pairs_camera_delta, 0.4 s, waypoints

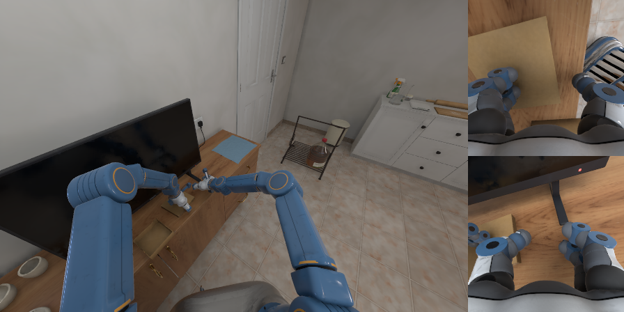R -192 155 904, -67 6 74, 70 -27 66, 40, tips 0 -32 116, 15 30 117, -15 30 117. L -276 256 830, 6 67 74, 80 41 -43, 74, tips 0 48 116, 15 -47 117, -17 -51 117. Camera 777, 0 -76 -65

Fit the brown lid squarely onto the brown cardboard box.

R: position x=+0 y=+0 z=+0 grip=+1 thumb thumb_x=+0 thumb_y=+0 thumb_z=+0 index index_x=+0 index_y=+1 index_z=+0 middle middle_x=+0 middle_y=+1 middle_z=+0 | L: position x=+30 y=-3 z=+4 rotation rx=-0.3 ry=+0.6 rz=-0.5 grip=-3 thumb thumb_x=+0 thumb_y=+0 thumb_z=+0 index index_x=+0 index_y=+0 index_z=+0 middle middle_x=+4 middle_y=+8 middle_z=+0
